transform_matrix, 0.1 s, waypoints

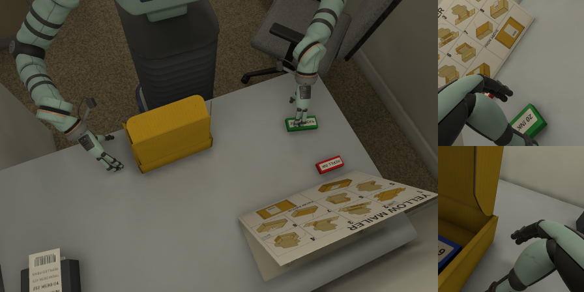R 438 -302 865, 1 50 -87, 100 -1 0, 81, tips 13 -11 103, 18 89 104, 4 90 105. L 502 269 875, -1 0 -100, -97 24 1, 73, tips 12 3 105, 17 -82 106, 3 -82 105. Base. Camera 844 -183 1760, -33 19 -93, 36 93 6
right matrix: 0.003 1.000 0.005 0.438 0.868 -0.005 0.496 -0.302 0.496 0.003 -0.868 0.865; gripper: 0.081; thumb: 0.013 -0.011 0.103; index: 0.018 0.089 0.104; middle: 0.004 0.090 0.105
left matrix: -0.242 -0.970 -0.007 0.502 -0.970 0.242 -0.003 0.269 0.004 0.007 -1.000 0.875; gripper: 0.073; thumb: 0.012 0.003 0.105; index: 0.017 -0.082 0.106; middle: 0.003 -0.082 0.105
base: 0.000 0.000 0.000

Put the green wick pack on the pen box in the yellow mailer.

right matrix: 0.003 1.000 0.005 0.438 0.868 -0.005 0.496 -0.303 0.496 0.003 -0.868 0.866; thumb: 0.013 -0.011 0.104; middle: 0.003 0.090 0.106
left matrix: -0.239 -0.971 0.004 0.525 -0.971 0.239 -0.001 0.307 0.000 -0.004 -1.000 0.861; index: 0.018 -0.083 0.106; middle: 0.003 -0.083 0.105
